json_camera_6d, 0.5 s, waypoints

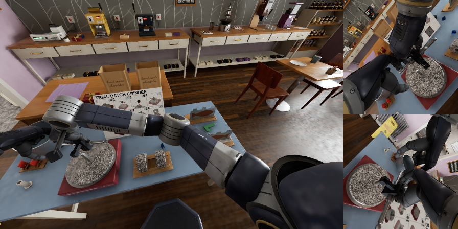R -385 103 472, -1 43 90, -100 6 -3, 26, tips 15 23 124, 23 65 125, 6 64 125, -10 43 56, -22 42 50. L -456 126 426, -1 68 73, -12 72 -68, 50, tips 15 -14 125, 21 -77 125, 6 -81 125, -10 -40 66, -22 -39 60. Base. Camera 692, 0 -68 -73
{"right": {"position": [-0.385, 0.103, 0.472], "rotation": [0.068, 0.901, -0.427, -0.998, 0.059, -0.034], "gripper": 0.026, "thumb": [0.015, 0.023, 0.124], "index": [0.023, 0.065, 0.125], "middle": [0.006, 0.064, 0.125], "ring": [-0.010, 0.043, 0.056], "little": [-0.022, 0.042, 0.050]}, "left": {"position": [-0.456, 0.126, 0.426], "rotation": [0.992, 0.097, -0.079, -0.124, 0.725, -0.677], "gripper": 0.050, "thumb": [0.015, -0.014, 0.125], "index": [0.021, -0.077, 0.125], "middle": [0.006, -0.081, 0.125], "ring": [-0.010, -0.040, 0.066], "little": [-0.022, -0.039, 0.060]}, "base": [0.000, 0.000, 0.000]}

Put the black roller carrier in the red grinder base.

{"right": {"position": [-0.425, 0.120, 0.469], "rotation": [0.226, 0.885, -0.406, -0.971, 0.174, -0.163], "gripper": 0.011, "thumb": [0.018, 0.048, 0.118], "index": [0.022, 0.054, 0.121], "middle": [0.006, 0.055, 0.120], "ring": [-0.010, 0.043, 0.055], "little": [-0.022, 0.042, 0.050]}, "left": {"position": [-0.451, 0.126, 0.427], "rotation": [0.991, 0.102, -0.092, -0.137, 0.724, -0.676], "gripper": 0.054, "thumb": [0.015, -0.014, 0.125], "index": [0.026, -0.085, 0.125], "middle": [0.006, -0.081, 0.125], "ring": [-0.011, -0.040, 0.066], "little": [-0.021, -0.038, 0.060]}, "base": [0.000, 0.000, 0.000]}
